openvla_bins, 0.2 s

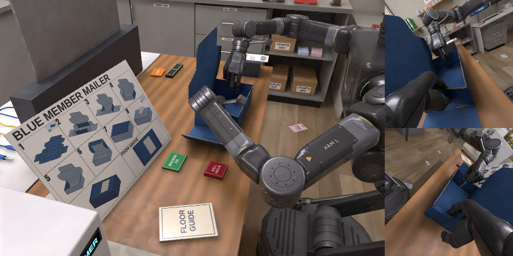R 180 -169 1207, 2 73 68, -36 64 -68, 30, tips 15 25 124, 24 70 126, 7 70 125, -10 38 68, -22 39 59. L 106 -25 1035, 24 65 72, -9 75 -65, 0, tips 9 -46 123, 16 -56 126, 7 -45 62, -10 -42 56, -22 -42 51. Base. Camera 637, 0 -81 -59

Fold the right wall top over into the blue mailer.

128 129 129 128 128 128 39 128 128 128 128 127 128 127 127 127 128 128 127 128 128 128 128 128 128 128 128 128 0 128 128 128 128 128 128 128 128 128 128 128 128 128 128 128 128 128 128
